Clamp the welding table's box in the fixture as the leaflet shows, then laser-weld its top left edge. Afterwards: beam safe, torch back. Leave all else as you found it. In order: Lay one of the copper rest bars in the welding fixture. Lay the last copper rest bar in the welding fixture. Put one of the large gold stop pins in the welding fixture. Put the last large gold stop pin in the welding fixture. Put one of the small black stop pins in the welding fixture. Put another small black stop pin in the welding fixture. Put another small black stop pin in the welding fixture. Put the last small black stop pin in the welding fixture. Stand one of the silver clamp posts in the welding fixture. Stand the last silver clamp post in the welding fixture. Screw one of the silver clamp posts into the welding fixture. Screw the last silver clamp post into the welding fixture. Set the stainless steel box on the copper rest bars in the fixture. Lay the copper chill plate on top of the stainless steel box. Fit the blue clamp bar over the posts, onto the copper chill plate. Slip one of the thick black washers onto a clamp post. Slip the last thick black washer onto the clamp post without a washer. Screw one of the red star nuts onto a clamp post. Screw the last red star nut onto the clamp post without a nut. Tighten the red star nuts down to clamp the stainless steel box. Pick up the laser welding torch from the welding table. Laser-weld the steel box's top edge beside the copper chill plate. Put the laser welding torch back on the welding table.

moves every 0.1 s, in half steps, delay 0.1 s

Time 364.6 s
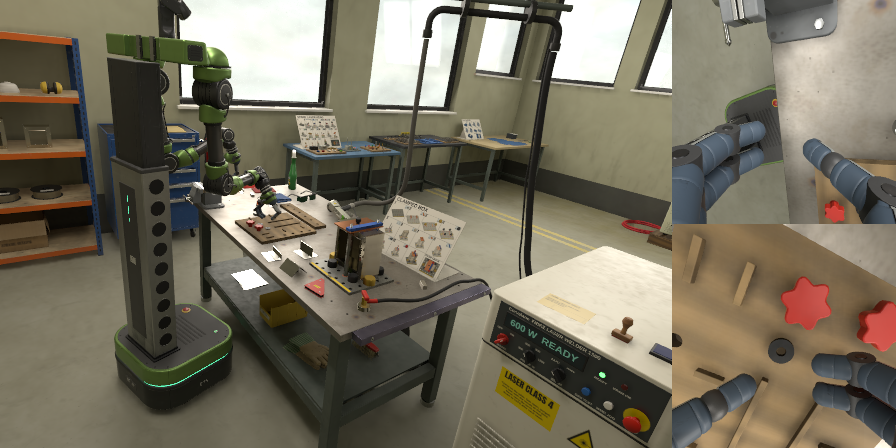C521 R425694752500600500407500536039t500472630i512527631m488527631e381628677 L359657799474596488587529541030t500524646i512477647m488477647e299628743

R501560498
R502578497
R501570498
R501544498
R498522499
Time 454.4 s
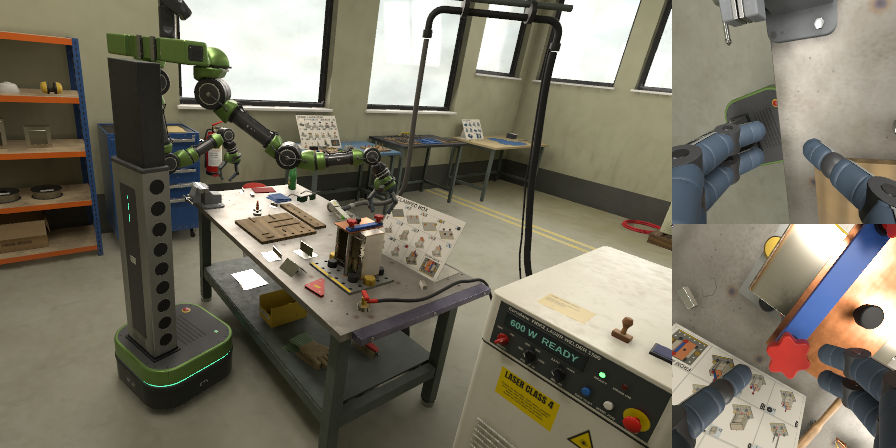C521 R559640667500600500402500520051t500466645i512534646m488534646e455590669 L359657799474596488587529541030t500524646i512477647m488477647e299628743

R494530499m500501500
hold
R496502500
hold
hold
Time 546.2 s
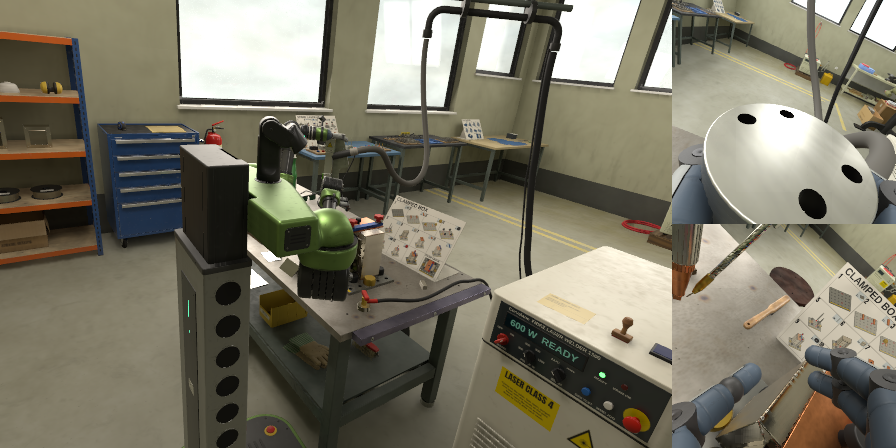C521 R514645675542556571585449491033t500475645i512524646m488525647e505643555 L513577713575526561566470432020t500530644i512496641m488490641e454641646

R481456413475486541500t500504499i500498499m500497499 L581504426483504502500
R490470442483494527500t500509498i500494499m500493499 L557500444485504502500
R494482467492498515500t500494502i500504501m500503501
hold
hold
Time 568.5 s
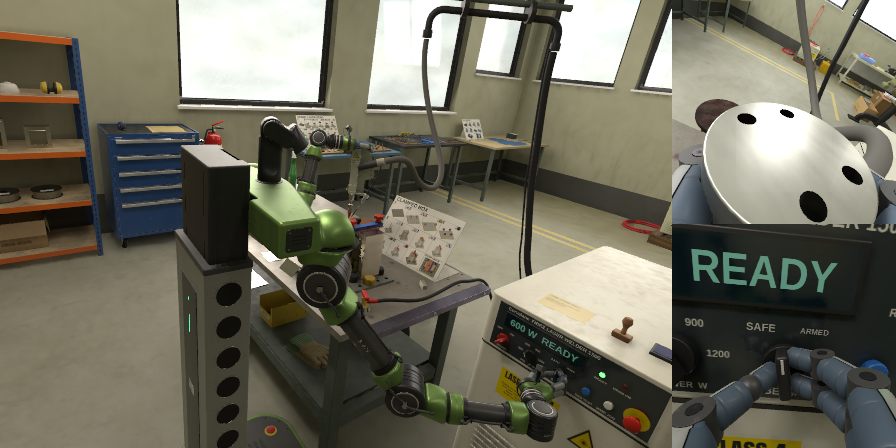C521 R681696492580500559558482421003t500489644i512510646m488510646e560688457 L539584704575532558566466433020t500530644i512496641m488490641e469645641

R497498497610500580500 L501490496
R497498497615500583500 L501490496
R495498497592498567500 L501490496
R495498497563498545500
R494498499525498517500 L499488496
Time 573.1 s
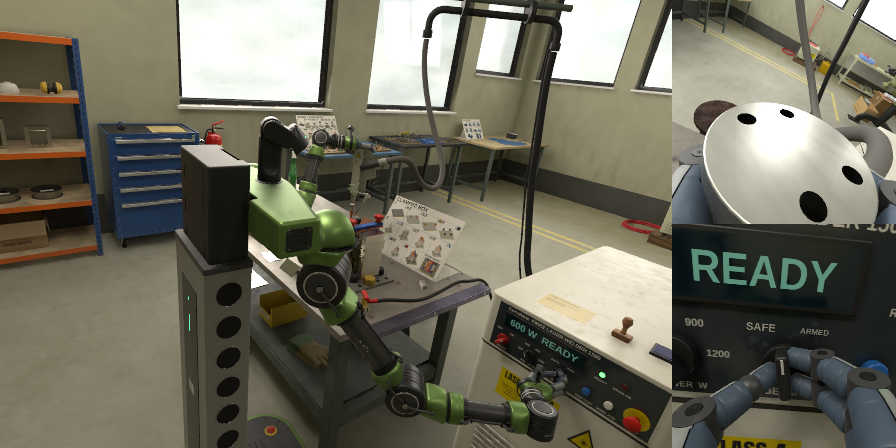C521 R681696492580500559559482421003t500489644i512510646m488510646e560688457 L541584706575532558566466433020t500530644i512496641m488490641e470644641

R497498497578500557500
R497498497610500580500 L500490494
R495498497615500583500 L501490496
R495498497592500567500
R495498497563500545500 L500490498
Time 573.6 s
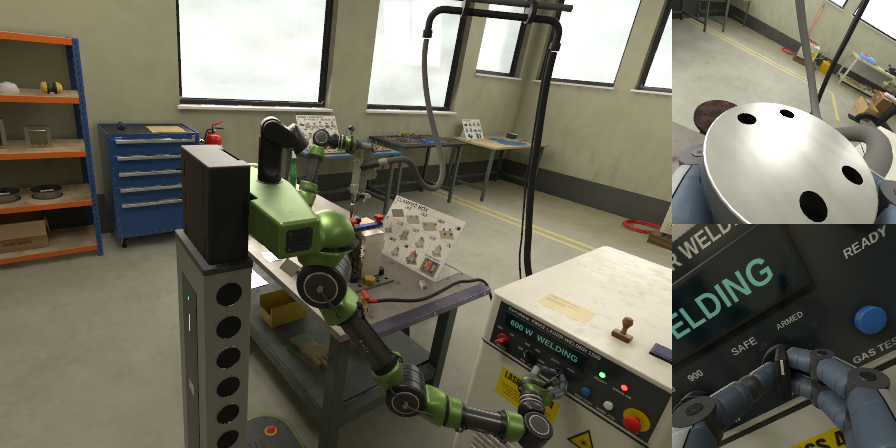C521 R681696492581501559548557434003t500489644i512510646m488510646e560688458 L542584706575532558566466433020t500530644i512496641m488490641e470643641

R494498499525498517500
R494498499492500492500 L501488496
R494498499450500461500
R494496499415500435500 L501488496
R494498499391498419500
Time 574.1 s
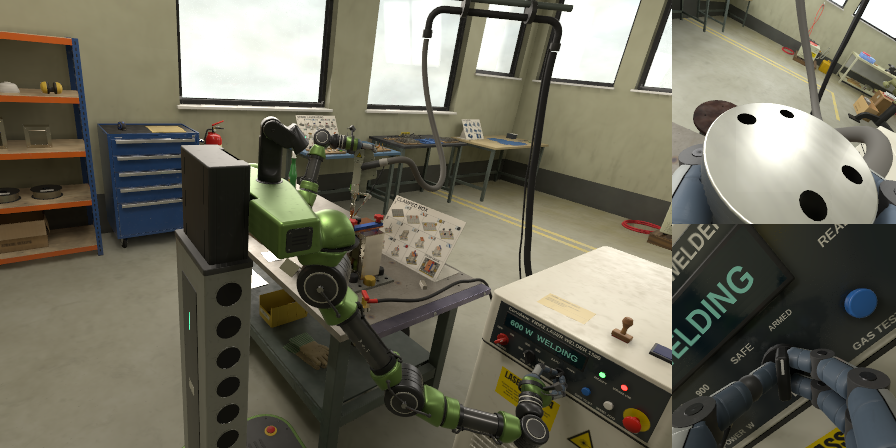C521 R681696492581500559552545428003t500489644i512510646m488509646e560688457 L542584707575532558566466433020t500530644i512496641m488490641e471643641

R495498497387498418500
R495498497418498440500
R495498497455498468500
hold
hold
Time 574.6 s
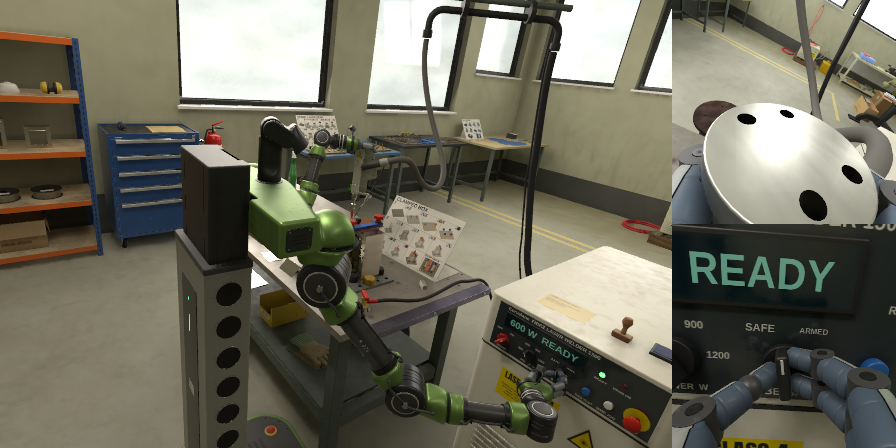C521 R681696492580500559559482421003t500489644i512510646m488510646e560688457 L542584707575532558566466433020t500530644i512496641m488490641e471643641

hold
L496480493
L496474493
L495474495
L493480494
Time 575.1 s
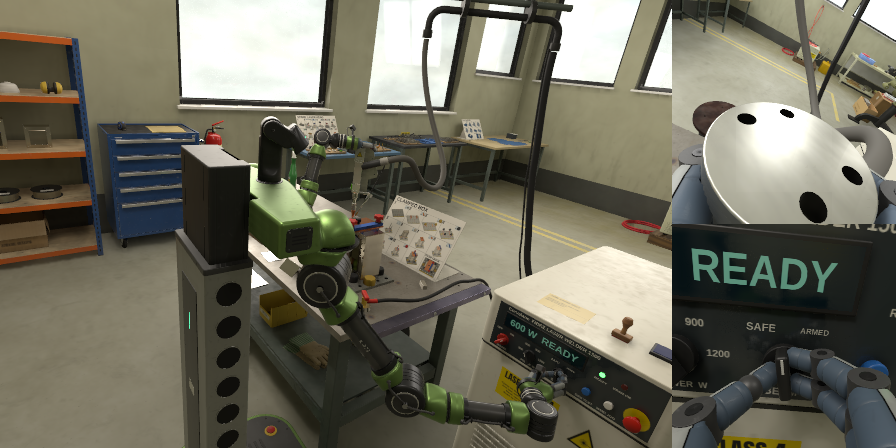C521 R681696492580500560559482421003t500489644i512510646m488509646e560688457 L543583707575532558566466433020t500530644i512496641m488490641e471642641

L493484496
hold
hold
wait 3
L494492490
L495494488
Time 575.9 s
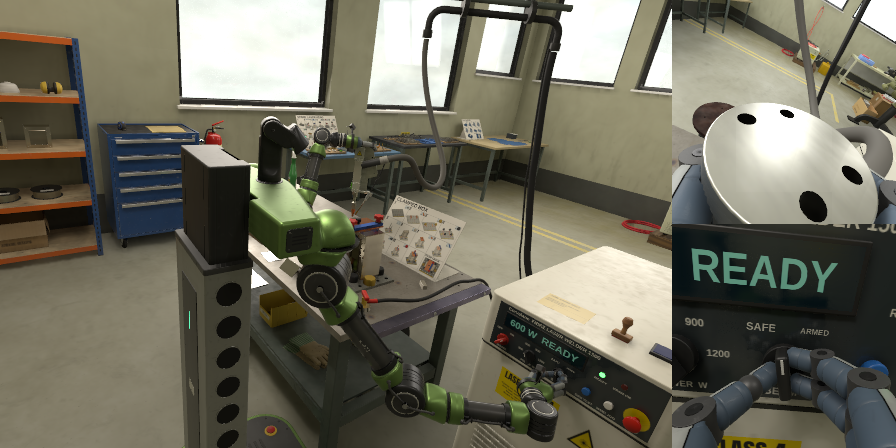C521 R681696492580500560559482421003t500489644i512510646m488510646e560688457 L542582708575531558566466433020t500530644i512496641m488490641e471642641

L495496488
L496496491
Rt500526486m500474485 L496496493
L496496493
L496494493
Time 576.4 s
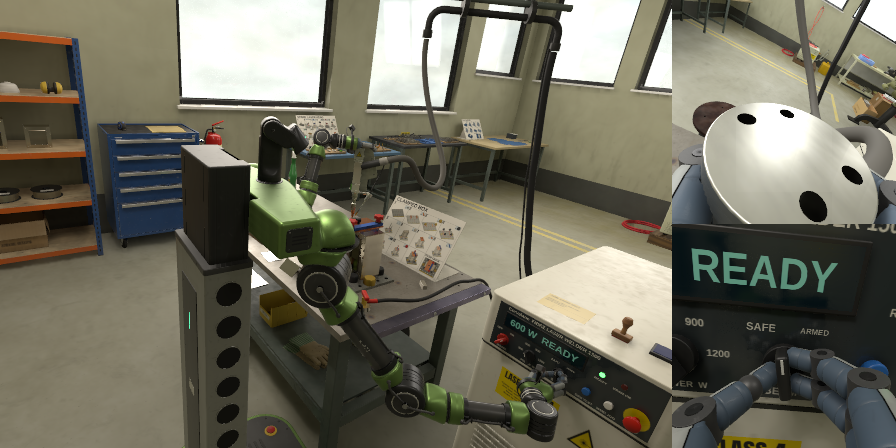C521 R681696492580500560559482421003t500489644i512510646m488509646e560688457 L542584707575531558566466433020t500530644i512496641m488490641e470643641

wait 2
L498490493
L498490491
L499488489
L499488487
L499488489
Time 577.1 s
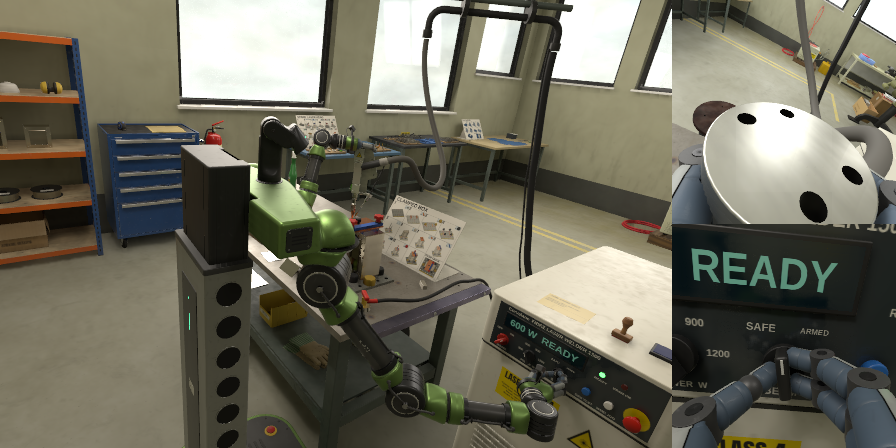C521 R681696492580500560559482421004t500489644i512510646m488509646e560688457 L542584707575532558566466433020t500530644i512496641m488490641e471643641

hold
L498490493
L495492495
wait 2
R497498497540500529500
R497498497578500557500 L498490493
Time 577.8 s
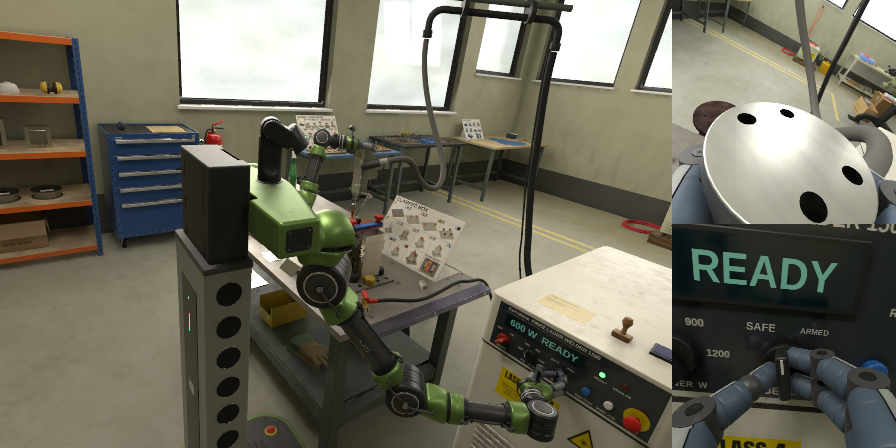C521 R681696492580500560559486420004t500489644i512509645m488510646e561688457 L542584707575532558566466433020t500530644i512496641m488490641e471643641

R497498497610500580500 L499490496
R495498497615500583500 L501490496
R495498497592500567500 L501490496
R494498499563500545500 L499490496
R494498499525500517500 L499490496
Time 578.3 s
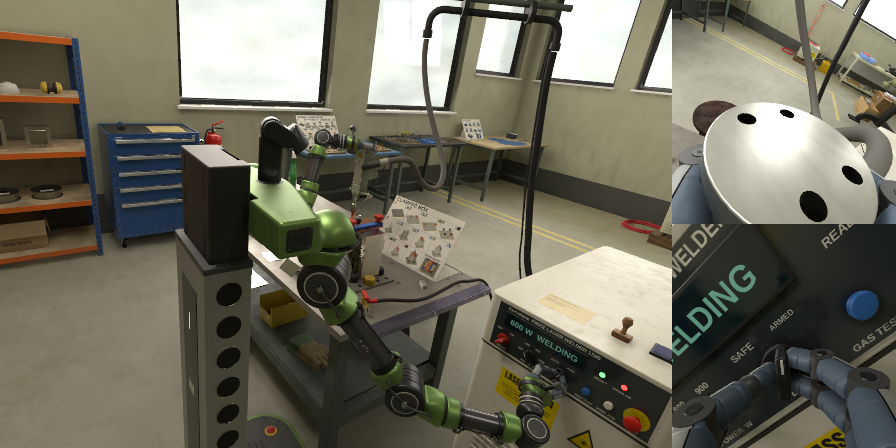C521 R681696492581501559545565439004t500489644i512510645m488509646e560689458 L543584707575532558566466433020t500530644i512496641m488490641e471643641

R494498499492500492500 L499488496
R494496499450500462500 L501488496
R494496499415500437500 L501488496
R494496499391498419500
R494498499387498416500
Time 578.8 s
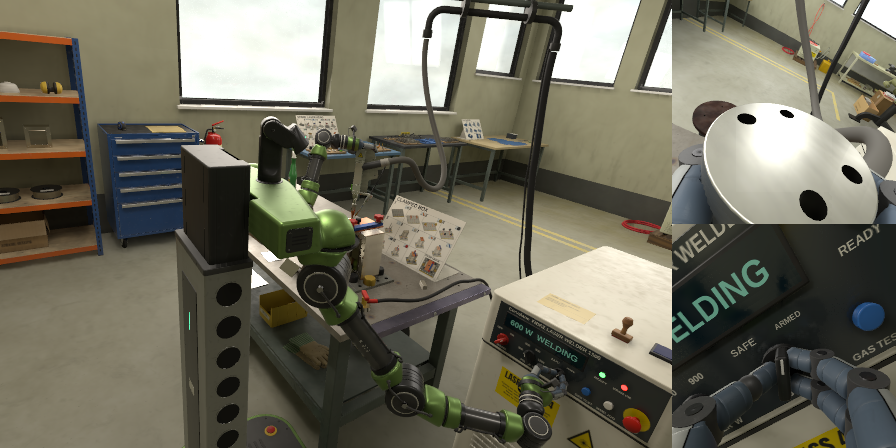C521 R681696492581500559556527422003t500489644i512510645m488509646e561688457 L544584708575532558566466433020t500530644i512496641m488490641e471642641

R495498497416498440500
R495498497455498468500
hold
hold
hold
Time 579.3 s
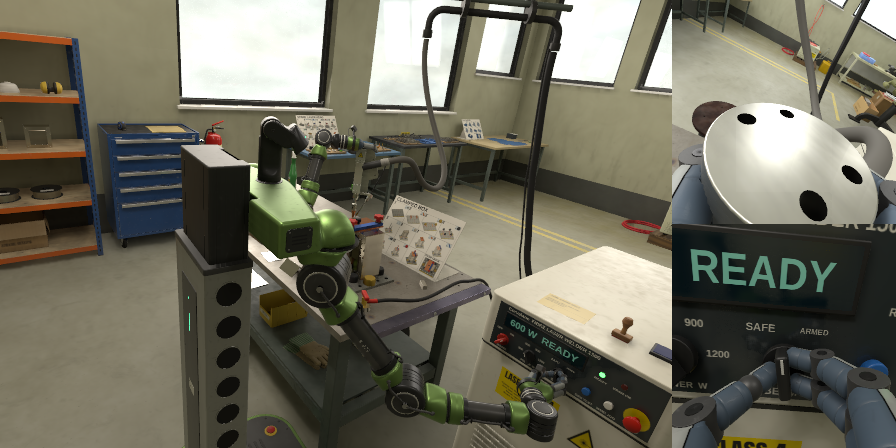C521 R681696492580500559559482421003t500489644i512510645m488509646e560688457 L544584708575532558566466433020t500530644i512496641m488490641e471642641

R497498497469500476500 L492484492
R497498497438500453500 L489478493
R497498497415500437500 L487468495
R497498497417500438500 L489464495
R497498495441500456500 L493470494
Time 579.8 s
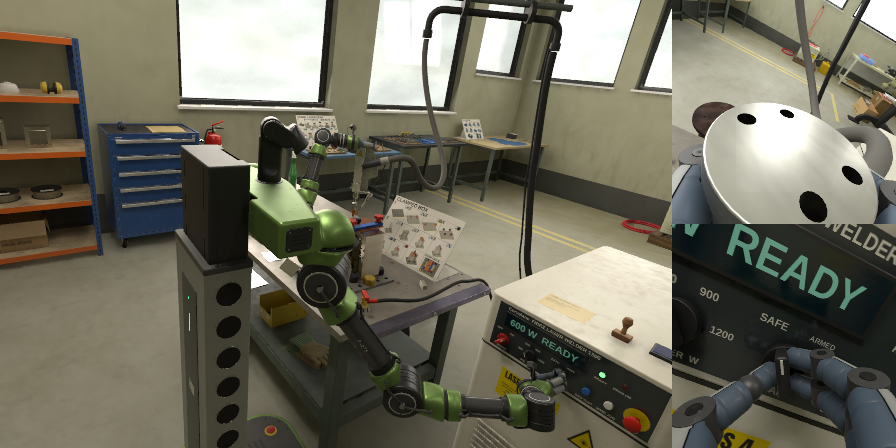C521 R681696492580500559546438437003t500489644i512509645m488509646e558690458 L543582708575532558566466433020t500530644i512496641m488490641e471641641

R497498495469500476500
L498486493
hold
hold
hold
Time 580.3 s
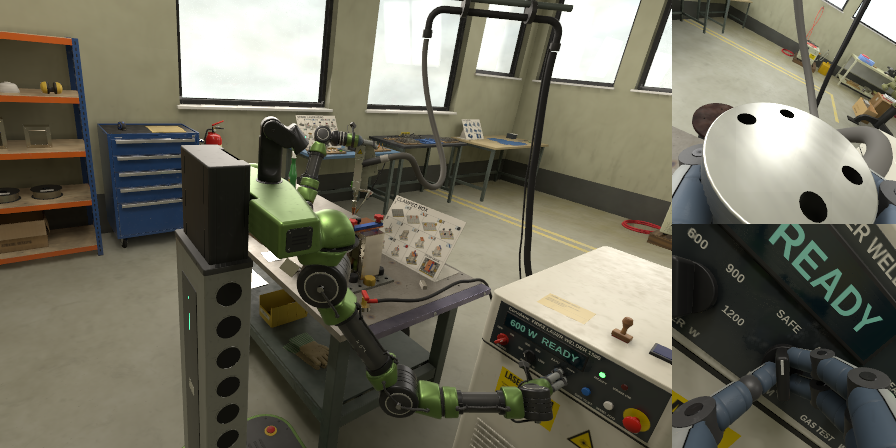C521 R681696492580500559539425446003t500489645i512510646m488508645e557691459 L543581708575532558566466433020t500530644i512496641m488490641e471640642

hold
Rt500527485m500476486
R497498495498500500500 L496488491
hold
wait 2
Rt500514494i500486494m500487494 L487478503
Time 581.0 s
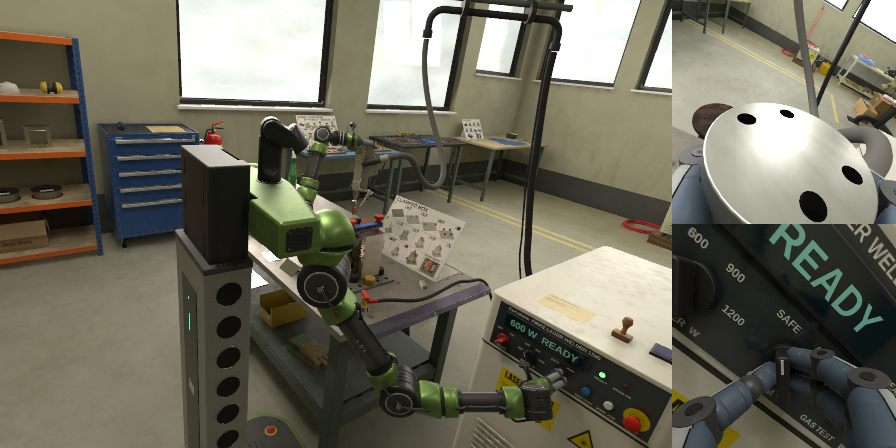C521 R681696492580500559539425447003t500489645i512510646m488508645e557691459 L543581708575531558566466433020t500530644i512496641m488490641e471640642

R492498492t500501500i500499500m500499500 L474470514
R469498476t500499500i500501500m500501500 L455466524496502499500
R439494464502500500500t500498500i500502500m500502500 L440470526498502500500
R408476487503498505500t500497499i500503499m500503499 L426476524500502500500
R393454531506494508500t500492500i500508500m500509500 L414476523502502500500
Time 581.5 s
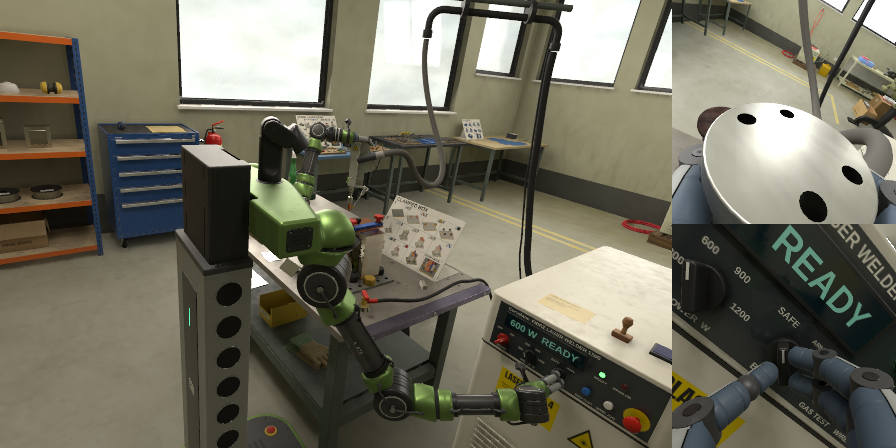C521 R673695489580501559540426447009t500486645i512512646m488511646e550695458 L534577714575530559566466433020t500530644i512496641m488490641e465636645

R398438577505492512500t500484500i500516500m500518500 L410478522502502500500
R405434606507490514500t500483501i500518501m500519501 L407482524502502500500
R413434622504488516500 L410482522502502500500
R418436628502488515500 L410482520502502499500
R420438628500488515500m500503500 L410480520502502499500
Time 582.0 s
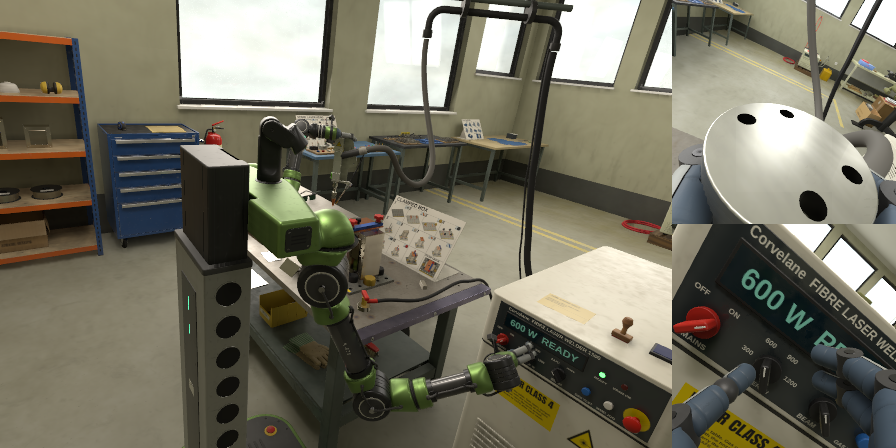C521 R653682510576507564551432448047t500467646i512531647m488531647e540701465 L516575720575527560566470431020t500530644i512496641m488490641e453634648

R420438628498488514500t500499500m500502500 L408480520504502499500
R418440628497488514500i500501500 L408480522504502501500
R416442629497488514500 L413480519502502500500
R416444629495490513500 L437482511500502500500
R416446629495492511500
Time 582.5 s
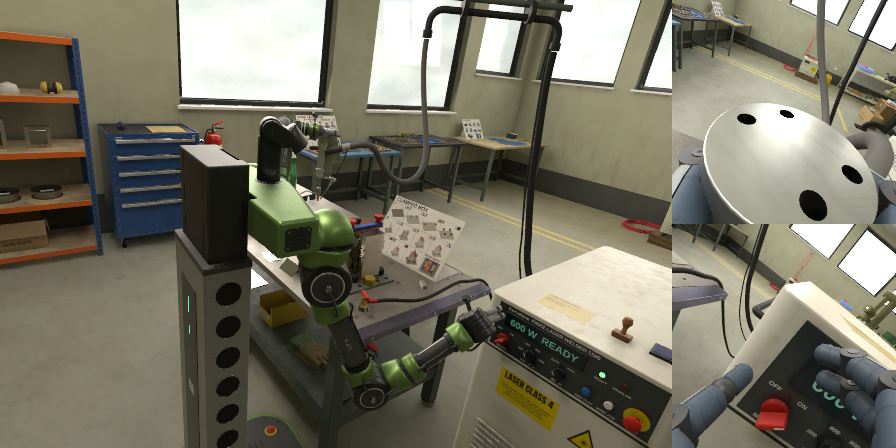C521 R636671538570516569561436454049t500466646i512533647m488533647e539701474 L497574726575523561566473430020t500530644i512496641m488490641e442632649

R416446627495492511500
R416448627495492511500
R416446627495494511500
R414446629493494511500
R414446629494496509500
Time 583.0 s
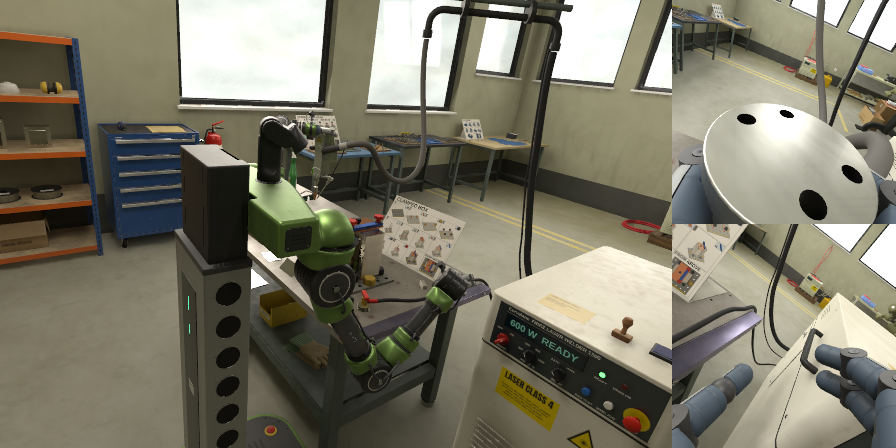C521 R618660566565525571568439459049t500466646i512533647m488533647e542697488 L497574727575523562566473430020t500530644i512496641m488490641e441632649

R414446629494496509500
R414446629496498507500
R414446627496500507500
R412448626498500508500
R410448626498500508500
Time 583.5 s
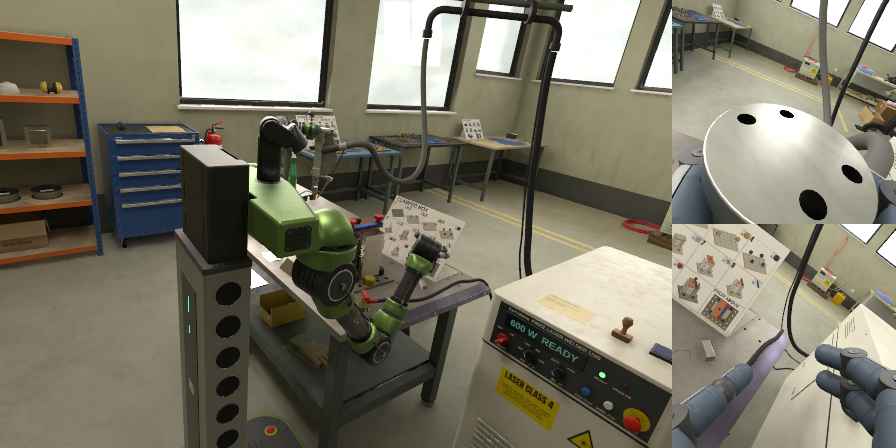C521 R600650595563532571572442462049t500466646i512533647m488533647e541689508 L497574727575523562566473430020t500530644i512496641m488490641e441632649

R408448627499500506500
R406450625497502505500
R404452624
R403454622499502504500
R401456623500502502500
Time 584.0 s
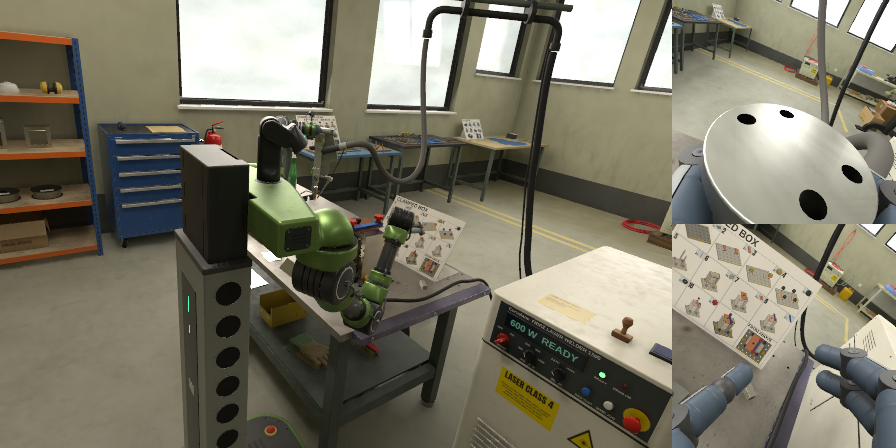C521 R581640622563536569574444463049t500466646i512533647m488533647e534677528 L497574727575523562566473430020t500530644i512496641m488490641e441632649

R399460621500502502500
R397464622500502500500
R395470620500502498500
R391478619500502498500
R389488618501502496500
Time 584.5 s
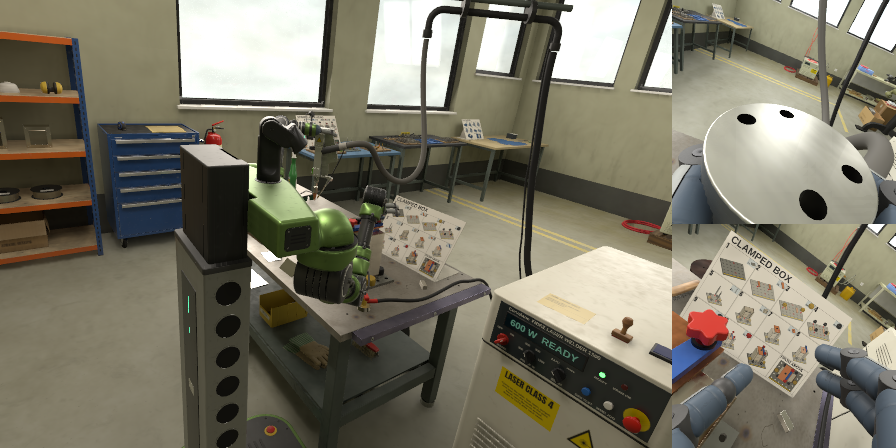C521 R560634649564537567573443462049t500466646i512533647m488533647e521663544 L497574727575523562566473430020t500530644i512496641m488490641e441632649

R390500616501502494500
R388512614502500492500
R387526610502498490500
R387540603505496489500
R391552588505494489500
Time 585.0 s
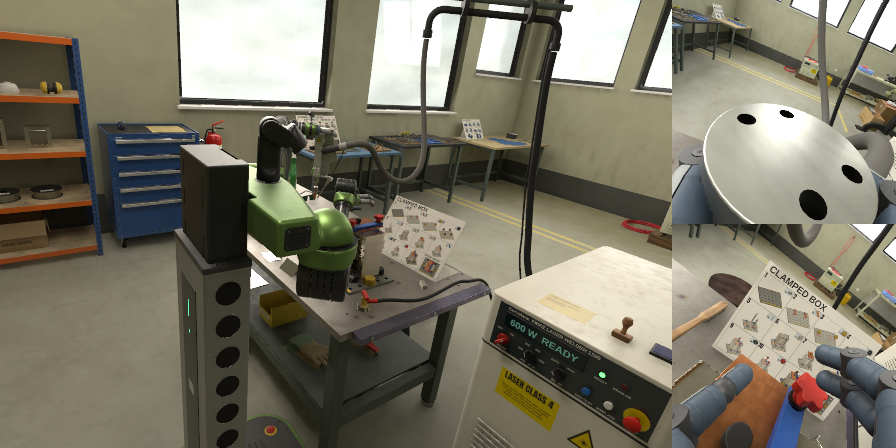C521 R536637675567533567569440461049t500466646i512533647m488533647e507649553 L497574727575523562566473430020t500530644i512496641m488490641e441632649

R402554570505492489500
R434540541
R467520516
hold
hold
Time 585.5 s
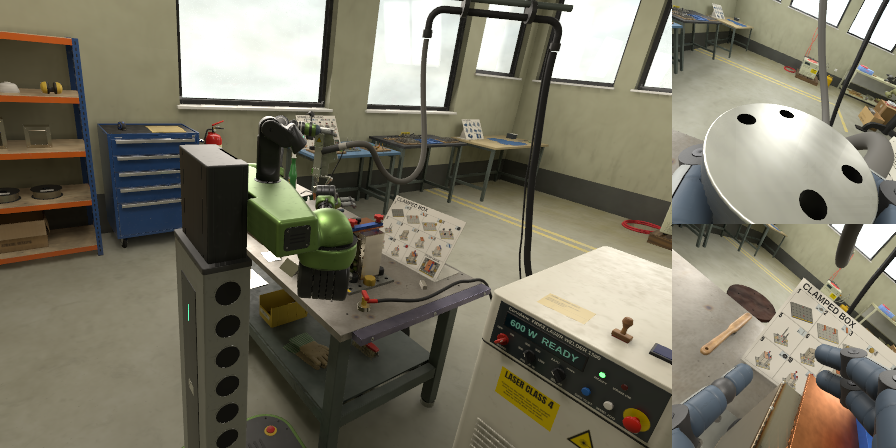C521 R523645685566529569568437462049t500466646i512533647m488533647e500643555 L497574727575523562566473430020t500530644i512496641m488490641e441632649

hold
hold
hold
hold
R500492492
R501492490
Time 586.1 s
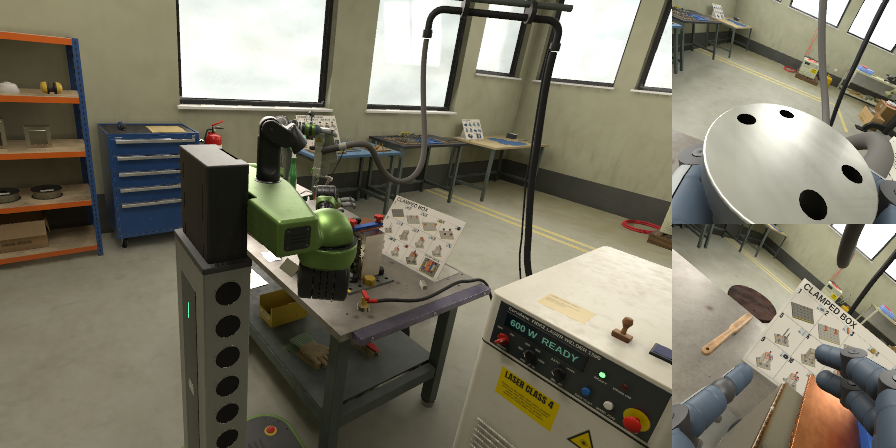C521 R523645685566529570568437462049t500466646i512533647m488533647e500643555 L497574727575523562566473430020t500530644i512496641m488490641e441632649

hold
hold
hold
R525474467507510512500 L467504500496488501500
R551454439516520527500 L436522508496476501500
R574440405521528538500 L409538516496464501500
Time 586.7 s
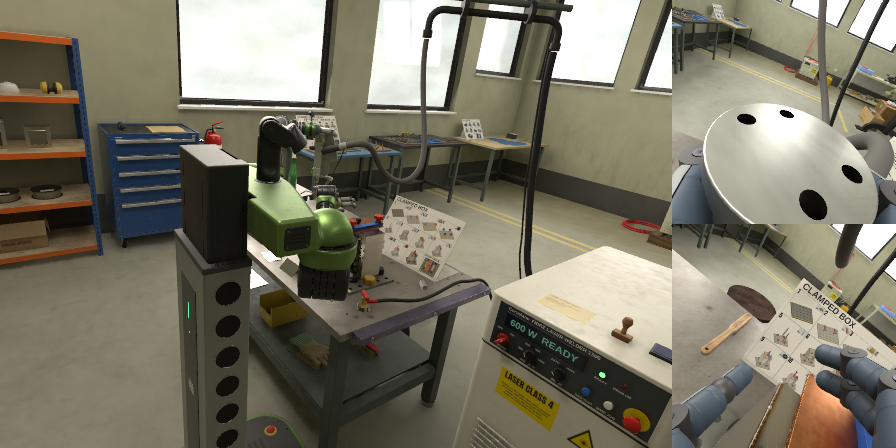C521 R525643683567530569569440459049t500466646i512533647m488533647e501646554 L495575727573523564568473432020t500530644i512496641m488490641e440635649

R577440385524530543500 L404538519496462501500
R574450370524528543500 L404538519496462501500
R571464359523524541500 L411536519496464501500
R567482352520518536500 L435522510496476501500
R561496348517512529500
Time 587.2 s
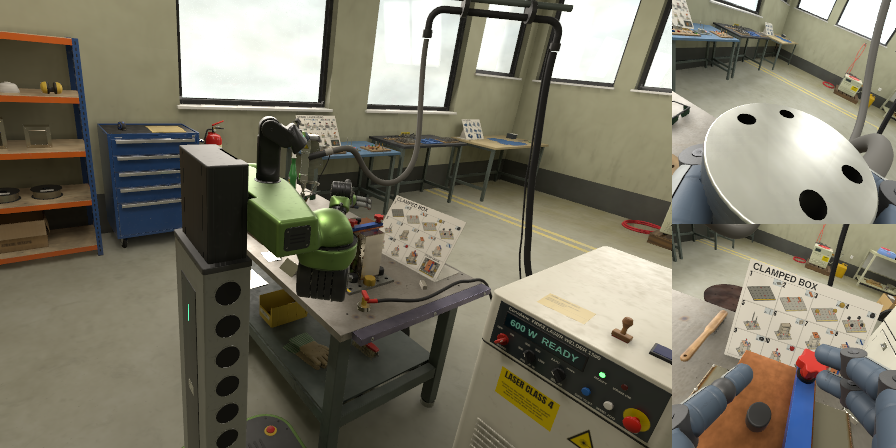C521 R541634659568540561573470438049t500466646i512533647m488533647e510664546 L475585733553524582584473453020t500530644i512496641m488490641e433647645

R555514347516508525500 L489492493496496499500
R553526348514504518500 L501486490496500499500
R551540350511500513500
R550548354508498508500
R549558358505498503500
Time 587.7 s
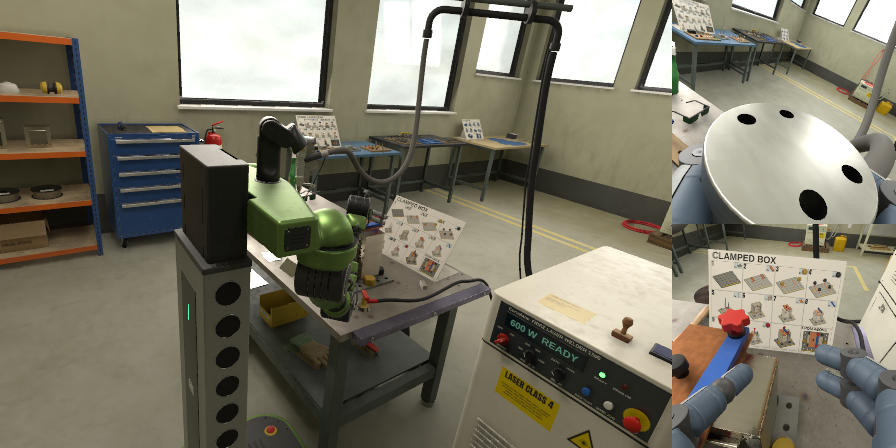C521 R552639628564543564574488434049t500466646i512533647m488533647e518683528 L473587734549524584586474457020t500530644i512496641m488490641e433648645

R548564361504498501500
R545572363502498499500
R545576363502498499500 L498488491
R545578365502500499500
R544580367502502499500 L498488491497500497500
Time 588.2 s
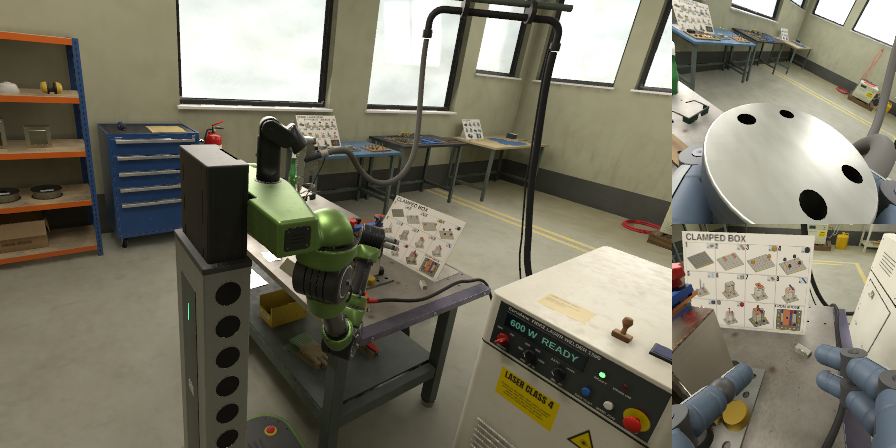C521 R562653600562542566576491435049t500466646i512533647m488533647e520699503 L472587734550524584586474456020t500530644i512496641m488490641e433648645

R542582368502504499500
R539582370502508500500
R535582369501510502500
R532580368501512504500
R524574372503514505500
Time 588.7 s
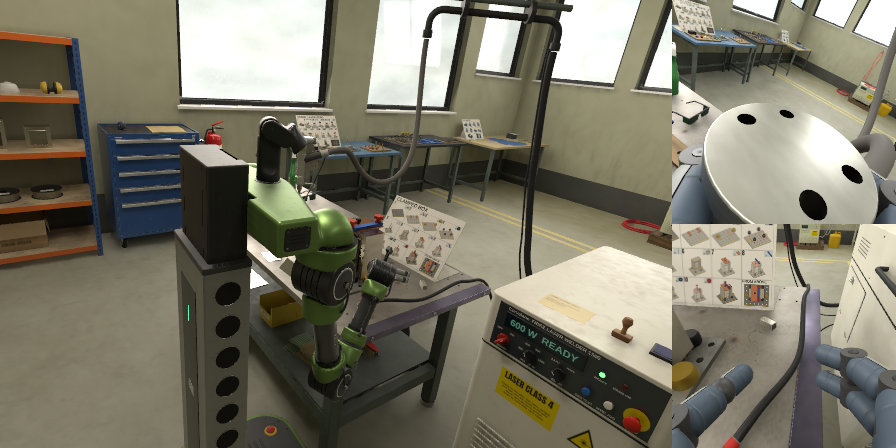C521 R571670574564541565573492432049t500466646i512533647m488533647e509708475 L472587734549523584586473457020t500530644i512496641m488490641e433648644

R519562385503514505500
R510540422503512505500
R506520458
hold
R501500494
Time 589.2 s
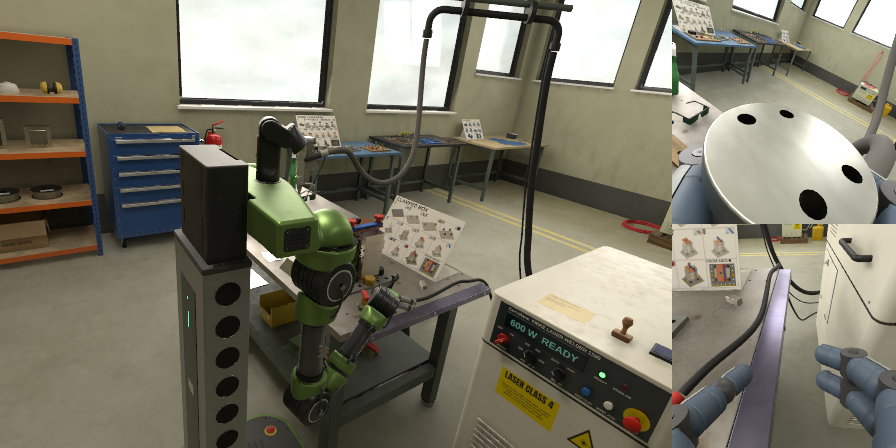C521 R574681556568542560568495427049t500466646i512533647m488533647e498709462 L472587734549523584586473457020t500530644i512496641m488490641e433648644

hold
hold
hold
hold
R499500498
